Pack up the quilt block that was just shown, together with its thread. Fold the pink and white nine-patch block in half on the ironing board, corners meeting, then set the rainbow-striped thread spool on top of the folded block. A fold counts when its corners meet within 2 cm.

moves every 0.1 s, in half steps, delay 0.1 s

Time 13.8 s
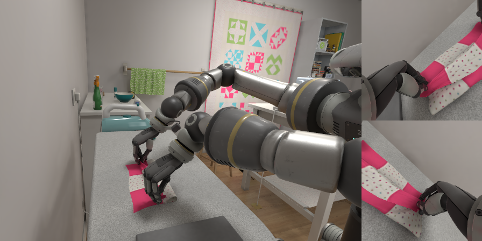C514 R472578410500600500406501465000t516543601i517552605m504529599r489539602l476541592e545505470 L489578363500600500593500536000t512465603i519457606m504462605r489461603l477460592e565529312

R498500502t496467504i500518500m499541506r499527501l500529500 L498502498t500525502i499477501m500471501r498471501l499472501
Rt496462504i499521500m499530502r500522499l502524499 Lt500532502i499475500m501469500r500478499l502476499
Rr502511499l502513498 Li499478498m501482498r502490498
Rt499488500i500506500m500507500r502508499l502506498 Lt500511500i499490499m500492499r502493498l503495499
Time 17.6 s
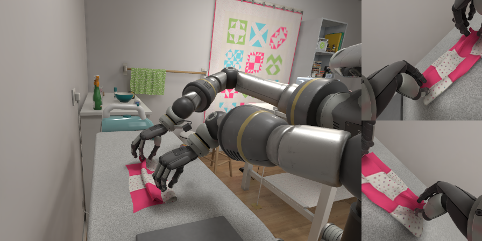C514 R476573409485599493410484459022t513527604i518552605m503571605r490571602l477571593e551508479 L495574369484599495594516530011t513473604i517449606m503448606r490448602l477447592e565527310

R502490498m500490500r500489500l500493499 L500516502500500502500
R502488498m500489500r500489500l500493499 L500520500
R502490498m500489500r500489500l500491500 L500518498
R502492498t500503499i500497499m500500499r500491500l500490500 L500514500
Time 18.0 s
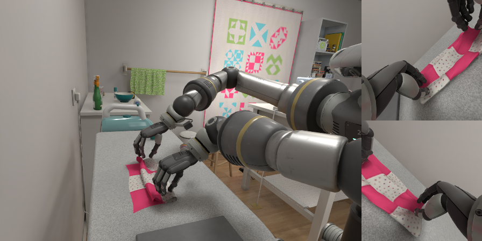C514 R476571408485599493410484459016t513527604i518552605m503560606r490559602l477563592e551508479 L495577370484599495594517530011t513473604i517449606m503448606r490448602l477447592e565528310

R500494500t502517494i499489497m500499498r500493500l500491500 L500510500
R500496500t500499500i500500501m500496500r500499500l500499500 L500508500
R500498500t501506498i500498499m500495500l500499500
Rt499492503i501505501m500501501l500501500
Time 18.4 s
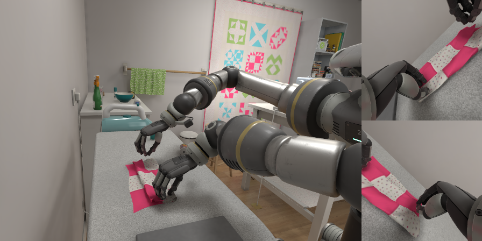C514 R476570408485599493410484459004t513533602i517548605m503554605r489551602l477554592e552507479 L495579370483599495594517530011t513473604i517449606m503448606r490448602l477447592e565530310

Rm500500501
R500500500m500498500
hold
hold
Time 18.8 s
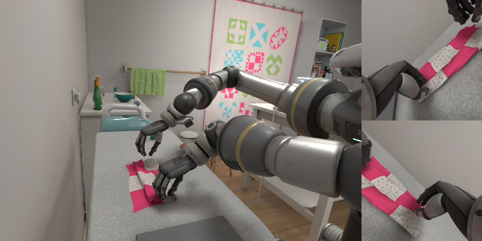C514 R476570408485599493410484459011t513528605i518551605m503553606r489552602l477554592e552507479 L495579370484599495594517530011t513472604i517449606m503448606r490448602l477447592e565530310

R498504500 Lt499501501
R498510500
R498518500
R496526502 Lt499501500
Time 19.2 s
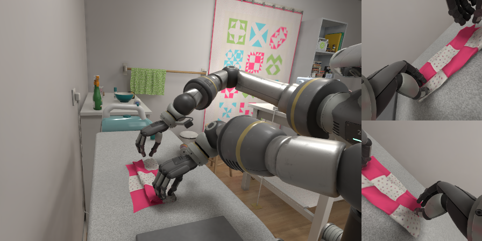C514 R476571408485599493410484459011t513528605i518551605m503551605r489552602l477554592e551507479 L495579370484599495594517530011t513472605i517449606m503448606r490448602l477447592e565530310

R496530502
R496532500
R498526500
R500518500
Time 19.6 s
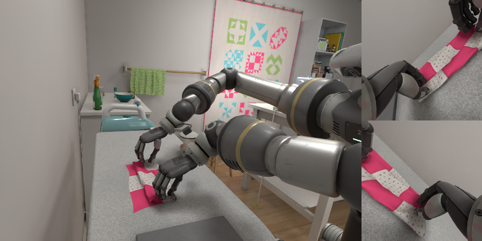C514 R476578408485599493410484459011t513528605i518551605m503551605r489552602l477554592e549510478 L495579370484599495594517530011t513472605i517449606m503448606r490448602l477447592e565530310

R500508500
R498504500
hold
Lt499502500
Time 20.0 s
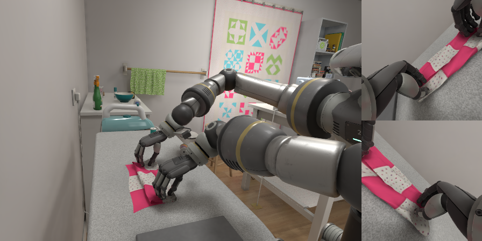C514 R475579408485599493410484459011t513527605i518551605m503551605r489552602l477554592e549510477 L495579370484599495594517530011t513472604i517449606m503448606r490448602l477447592e565530310

hold
R500502500
R500504500500500498500t500498499i500501500m500501500r500501500l500501500 L498502500498500498500t499503500i500499500m500499500r500499500l500499500
R496504500502502494500t500494499i500505500m500505500r500505500l500504500 L490502497500498492500t499507500i500495500m500496500r500495500l500495500e500508506
R490504497505502490500t500489499i500508500m500508500r500508500l500508500 L482502495505498486500t499512500i500492500m500492500r500492500l500492500e500520508
R488502493505500490500t500484500i500510500m500510500r500510500l500510500 L480502493505500486500t499515500i500490500m500490500r500490500l500490500e499516510
R490502495504500492500t500481500i500511500m500511500r500511500l500510500e489492483 L480502493503500490500t500517499i500489500m500489500r500489500l500490500
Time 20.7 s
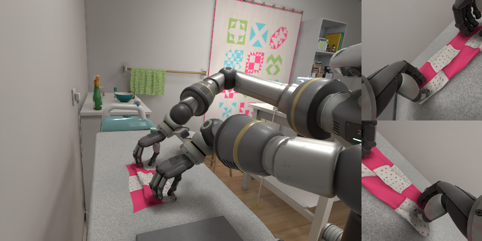C514 R475580408489599495409488460019t513524603i518556605m503556605r489557602l477558592e548508475 L493579369489599496594511531021t512478604i517444606m503444606r490444602l477442592e565532312

R492502496502500494500t501479499i500511500m500511500r500511500l501508500 L480502493500500494500t500518499i500489500m500489500r500489500l500491500
R492502496502500494500t501479498i500511500m500511500r500511500l500511500 L480502493500500496500t500519498i500489500m500489500r500489500l500491500
R492502496502500496500t501479498i499512500m500511500r500511500l500510499 L480502495t500519498i500489500m500489500r500489500l500489498
R492500496502500498500t500482498i499511500m500512500r500511500l500510497 L484500495502500498500t500518497i500488499m500488499r500489500l500490497
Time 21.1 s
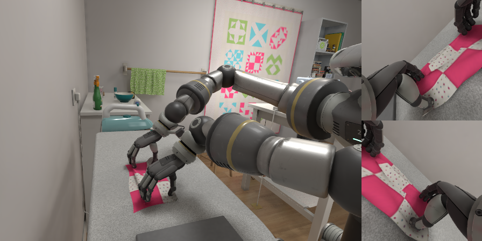C514 R473580407494600497409494460054t513503603i518570605m503569605r489570602l477571592e545506471 L489580367495600497595505531054t513498603i517431606m503431606r490430602l477429592e564532314

R494500498t500487498i500510500m500512500r500510500l500508497 L490500497t500516497i500487499m501486499r500490500l500491497
Rt499502502m500507500 Lt500501501i500492500m500492500
Rt499508503 Lt500492503i500498500m500497500
Rt499509503 Lt500490503m500501500
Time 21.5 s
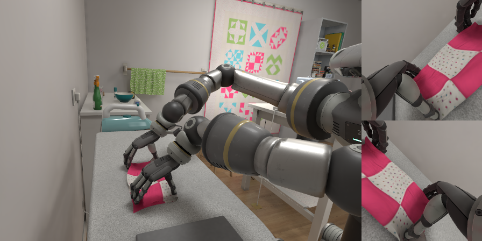C514 R472580407495600498409495460080t513486601i518583605m503583605r489583602l477582589e544506470 L487580367496600498595504531080t512516601i517415605m503416605r489417602l477418589e564533315

Lt500489503i500502500m500502500r500502500l500501500
Rt500504501 Lt500484502i500505501m500504500r500505500l500503501
Rt500504501 Lt500484502i500506501m500504500
Lt500489501i500504501r500503500
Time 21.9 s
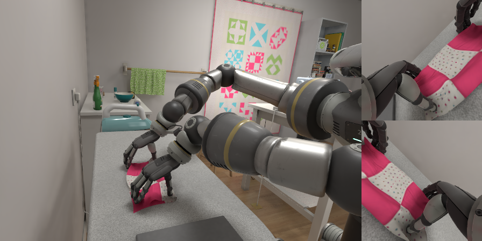C514 R472580407495600498409495460077t512494604i518584605m503584605r489584602l477583588e544506470 L487580367496600498595504531068t512500605i517420606m503418605r489420602l478422591e564533315

Rt500503501 Lt500496500i500501500r500503500l499499500
Lt500499500
Lt500501499i500499499r500502500l499499500
R498500500i500498500m500498500r500499500l500499501 L498502500t500497500i500501500m500502500
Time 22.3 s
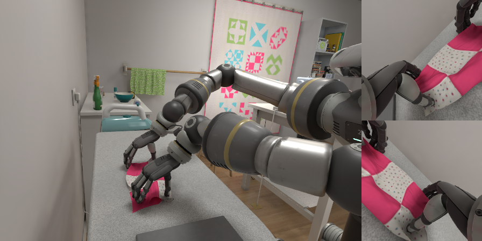C514 R472580407495600498409495460076t512495605i518584605m503584605r489584602l477583588e544506470 L487579367496600498595504531062t512496606i517422606m503420605r490423602l477423591e564533315

R496498498t500505500i500495500m500495500r500495500l500496502 L496498500t501481499i500509500m500506500r500502500l500501500
R492494498t500508500i500492500m500492500r500492500l500493503 L492492498t503463493i500520499m500512499r500502500l500502501
R484488493t500510499i500496500m500495500r500490500l500492503 L486488493t504458487i500524497m500514499r500503500l500503501
R480482491t500504499i500496500m500495500r500495500l500496501 L480484493t503467484i500525493m500520497r500506500l500506501
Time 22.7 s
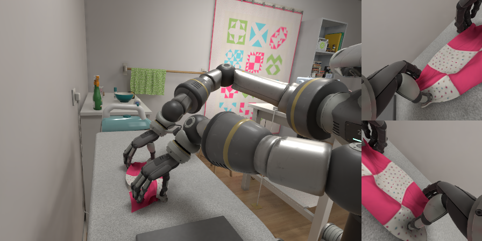C514 R471579406495600498409495460063t512502605i518577605m503577605r489577602l477578591e544505469 L486579366496600498595504531025t514470602i517437606m503429605r490425602l477424591e564532315

R477482489t500502500i500496500m500495500r500497500l500498500 L474482491t501488494i500515495m500517498r500509500l500508500
R472480490t500508500i500496500m500497500r500497500l500498500 L472480490t499503503i500508498m500511499r500510500l500509500
R472468494t502527496i500487499m500494499r500496500l500497500 L477464489t498511506i499504500m500503501r500511500l500509499
R480450503498502500500t500501500i500499500m500499500r500500499l500501500 L485446487500500502500t498512506r500511500l500510500
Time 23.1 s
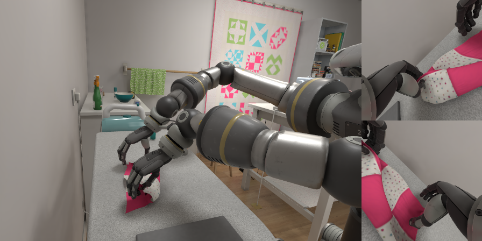C514 R465574404495600498409495460050t513510605i518572605m503573605r489572602l477573592e542503465 L481574365496600498595504531000t515456597i518446604m503446604r490436602l477434592e563530318

R499434524490508501500t500492500r500501500l500501500 L515434485502500508500t499510505i500501500m500501501r500511500l500511500e506462464
R521434549480514501500t499486501 L549432483503500514500t499507503r500509500l500509500
R546448569476520501500 L574444472507500522500t499505502i500498501r500506500l500506500
R562468574476522503500e578546603 L586464465508498531500r500504500l500504500
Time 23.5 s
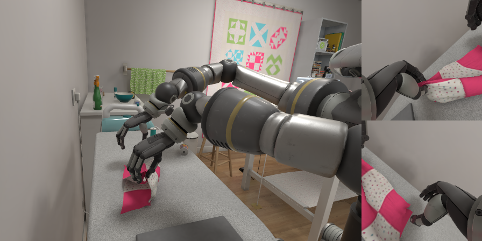C514 R467561411494599489406491467051t513508604i518572605m503572605r489572602l477574592e551502477 L486560361488599500594511531008t513469603i518448604m503447605r490449602l477447592e567523304

R570482572474522503500 L592480459510498533500t500509501i500495501m500496500r500493500l500493500
R570490570474520503500l500501500 L590486459510498533500t500512501i500492500m500492500
R546496545484512501500 L557492475507498520500t500513501i500490501m500490501r500488500l499487500
L519498491t500512500i500489500m500489500r500490500l500489500e513498483
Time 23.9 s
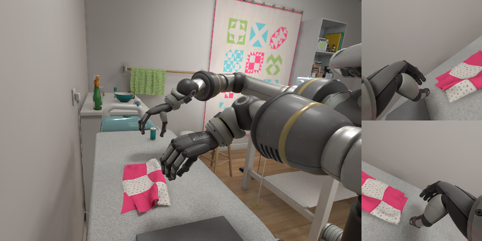C514 R481557426489595471402484485052t512507604i518572605m503572605r489572602l477574592e569519495 L504555352465593506589531534025t513479604i517442605m503441605r490443602l477442592e576526285

Lt500512500i500489500m500489500r500489500l500487500
R498502500 L498502500500500500500t500509500i500492500m500492500r500490500l501493500
Lm500495500
Ll500498500
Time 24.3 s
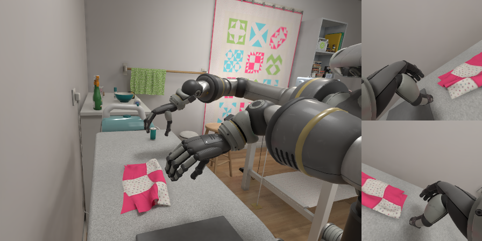C514 R482557426489595471402484485053t512506604i518572605m503572605r489572602l477575592e569519495 L505555352463593507588532535050t513492604i517429605m503429605r489430603l477428592e577525285

hold
R498502498 L496500502
R493504490502498504500 L488504505498502502500
R483508477505496510500 L471512508494504502500
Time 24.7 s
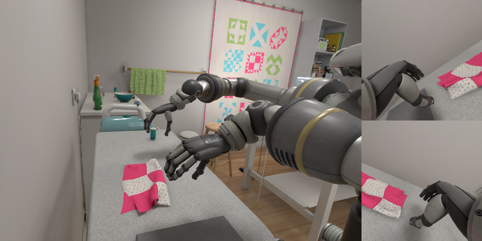C514 R481557426489595471402484485053t512506604i518572605m503572605r489572602l477575592e568518494 L504555352463593507588532534052t513493604i517429606m503428605r489428603l477426592e576525286

R468516460509492517500 L449522513490504501500
R457524448511488523500 L433526518486506503500
R451528437513486525500 L421532522484508505500e471506554
R452530433515486527500 L417536523484508505500e470508562
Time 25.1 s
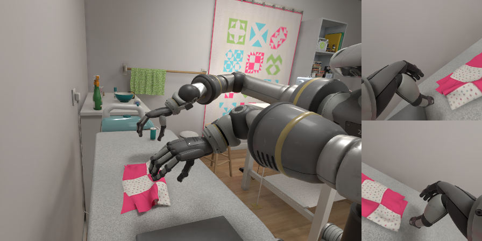C514 R474561417477595477407472477053t512506604i518572605m503572605r489572602l477575592e558510486 L492560356462592500589536528052t513493604i517429606m503428605r489428603l477426592e571527295

R455538437514486529500 L421540524484508505500e472514565
R463546448511488525500 L435548520486508505500
R476550467505492514500 L459552514492504504500
R489544485 L482548505
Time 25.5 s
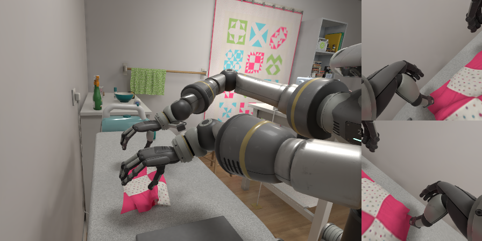C514 R465569405464592483415460466053t512506604i518572605m503572605r489572602l477575592e549511477 L478568360459591493589542519052t513493604i517429606m503428605r489428603l477426592e567530305

R496532496 L494534502
R498520500500500502500 L498522500
R500512500 L500514500
R500508502 L502510500
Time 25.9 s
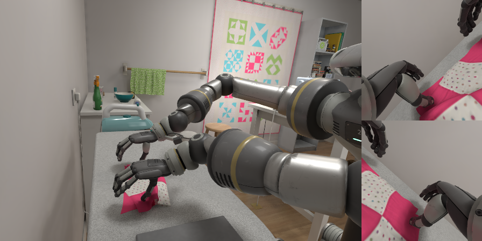C514 R463576403462591483417458464053t512506604i518572605m503572605r489572602l477575592e546516475 L475576360458591492589542518052t513493604i517429606m503428605r489428603l477426592e566535308

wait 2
L498502500t500502500
R500502500
L496502500t500503500
R500502502 L492502502
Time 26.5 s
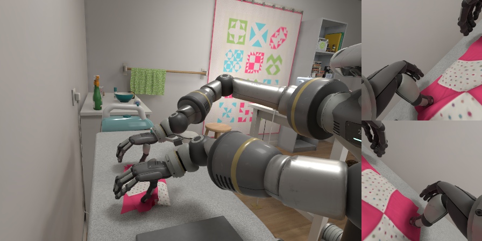C514 R463577403461591483417458464052t512507604i518572605m503572605r489572602l477575592e546516475 L475577360459591492589542518051t512492604i517429606m503428605r489428603l477426592e566535308

R500502506 L486502501
R502502508 L482504503
R502502508t499498500 L478504503t501501500
R502500508t499497500 L476504503t502500500e497512518
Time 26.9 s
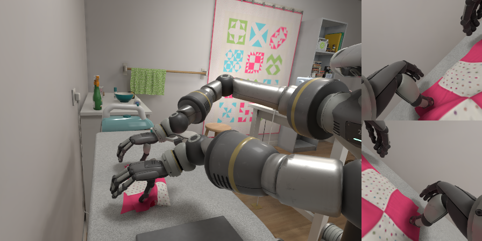C514 R464577404461591483417458464050t513508605i518572605m503572605r489572602l477575592e547516476 L472576361459591492589542518054t511495604i517429606m503428605r489428603l477426592e565536311

R502500508 L476504503e497516520
R502502508t499497500 L478504503
R502502508t499497500 L478504503t502499501
R500502508t499496500 L480504503t502499501
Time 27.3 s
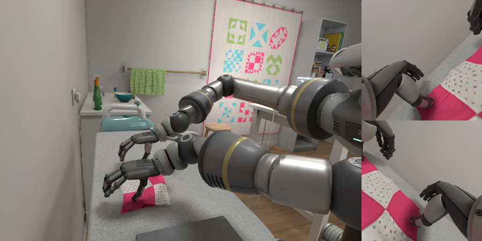C514 R464577406461591483417458464051t513508605i518572605m503572605r489572602l477575592e548517478 L468576361459591492589542518054t512495604i517429606m503428605r489428603l477426592e565537316

R500502506 L486504501
L492504500t502499500
Lt502499500
hold
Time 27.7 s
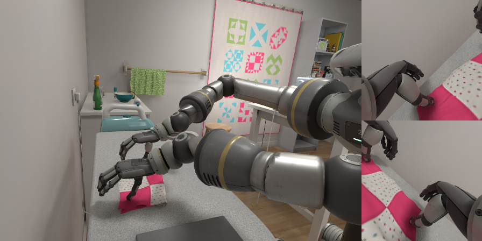C514 R465577407461591483417458464052t513507605i518572605m503572605r489572602l477575592e548517478 L465576362459591492589542518053t513494605i517429606m503428605r489428603l477426592e564538317

Rt498496500
L496504500
L488504497
R500502500 L482502495
R498498500t499497499 L486498495
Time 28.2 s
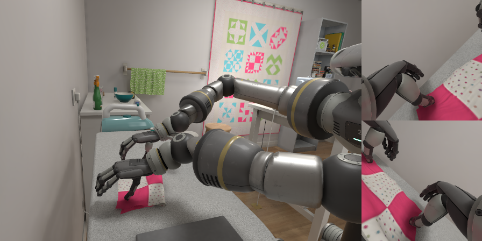C514 R465577407461591483417458464052t512506605i518572605m503572605r489572602l477575592e548516478 L463576361459591492589542518052t514493605i517429606m503428605r489428603l477426592e564538319

R498490500 L494488500t499500500
R500474500 L498470500
R506456504498502500500t500501500 L506452498
R515444515494506498500t501502500 L521436489504498504500t499500500e504466462
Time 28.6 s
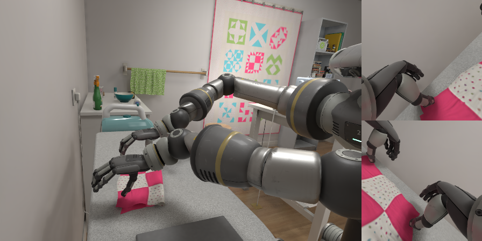C514 R465571407461591483417458465055t512504604i518572605m503572605r489572602l477575592e550514479 L463570361458591492589542518052t513493605i517429606m503428605r489428603l477426592e564535318

R526442530488510493500t501503501 L541430482508498506500e512466437
R545456549481512489500 L568444472512496509500e525480413
R563472564477514489500t500501500 L588460465515494511500e536494402
R568484572477518489500 L596470461515494511500e542502402
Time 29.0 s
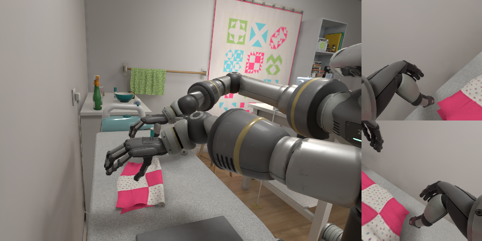C514 R472562415465590476412459476052t513507605i518572605m503572605r489572602l477575592e558513487 L474559356453588497586546523052t513493605i517429606m503428605r489428603l477426592e567530306

R570490570475518487500 L596474459516496509500e545506410
R570490570475516487500 L596476459516496509500e549508417
R570488570477516487500e600598532 L596476461513494511500e550508427
R568490572477516487500e599586520 L592478463513494511500e550508435
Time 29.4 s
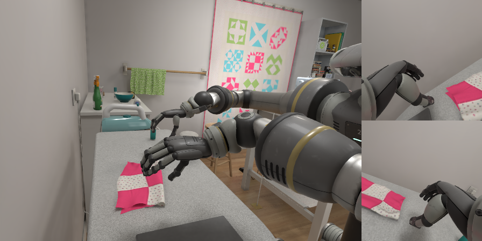C514 R488559430469588463407465495052t512507604i518572605m503572605r489572602l477575592e579532500 L495552348446584505581550532052t513493605i517429606m503428605r489428603l477426592e576531286

R568492572475516487500e600578510 L580482468512496509500e545506446
R570492572475516487500 L557488477508498504500
R566496570477516489500 L535490486
R559512561479516489500
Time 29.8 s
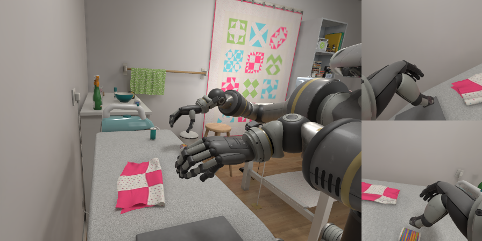C514 R505556447471581449404475515052t512507604i518572605m503572605r489572602l477575592e606553501 L511548342441580510577552537052t513493605i517429606m503428605r489428603l477426592e587532273

R548524545483514489500 L502502498
R525532523490508493500
R508528506496502498500
R500516500
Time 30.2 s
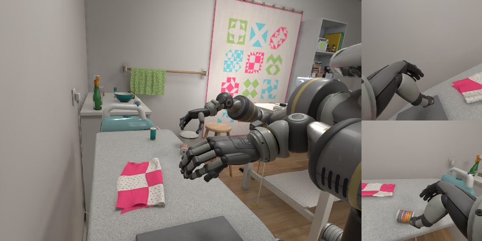C514 R512562453472578444404482523052t512507604i518572605m503572605r489572602l477575592e616559499 L511548341442581509577552537052t513493605i517429606m503428605r489428603l477426592e587532273

hold
hold
R500500500 L488506505498500498500
L471512512494502496500
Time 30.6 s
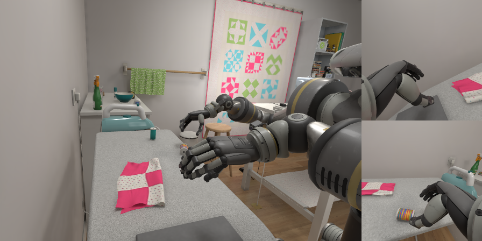C514 R512562453472578444404482523052t512507604i518572605m503572605r489572602l477575592e616559499 L510549342442581509577551537052t513493605i517429606m503428605r489428603l477426592e586532274

L451522523490504491500
L432530532489504489500e457494550
L418536537485504489500e450494563
L412538541483506489500e450496571
